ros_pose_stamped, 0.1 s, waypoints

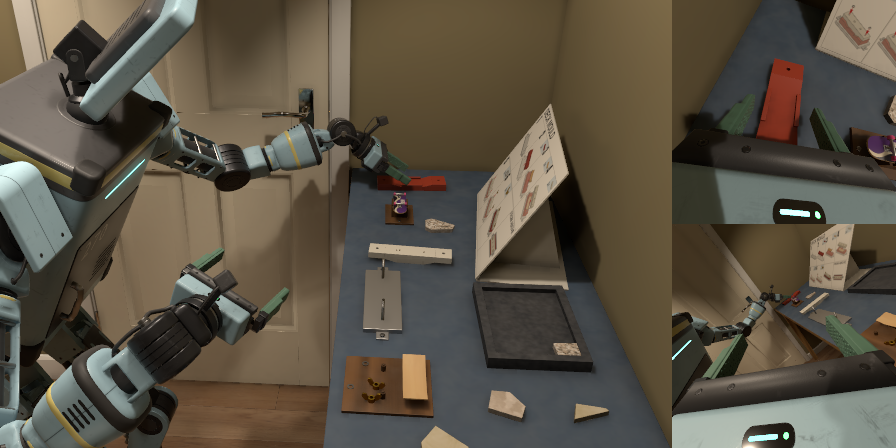R 455 -222 1088, 27 96 -7, 90 -28 -34, 110. L 643 640 890, 82 12 -57, 14 -99 0, 78. Base. Camera 721 -1080 1662, -13 87 -48, 99 15 0
right_pose: {position: {x: 0.4548, y: -0.2216, z: 1.0880}, orientation: {x: -0.650, y: -0.334, z: -0.463, w: 0.500}}
right_gripper: {position: 0.1100}
left_pose: {position: {x: 0.6431, y: 0.6403, z: 0.8899}, orientation: {x: -0.883, y: -0.064, z: -0.464, w: 0.034}}
left_gripper: {position: 0.0780}
base: {forward: 0.0000, left: 0.0000, turn_left: 0.000}

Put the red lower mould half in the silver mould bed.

right_pose: {position: {x: 0.4547, y: -0.2216, z: 1.0881}, orientation: {x: -0.650, y: -0.334, z: -0.464, w: 0.500}}
left_pose: {position: {x: 0.6457, y: 0.6407, z: 0.8747}, orientation: {x: -0.882, y: -0.056, z: -0.466, w: 0.034}}
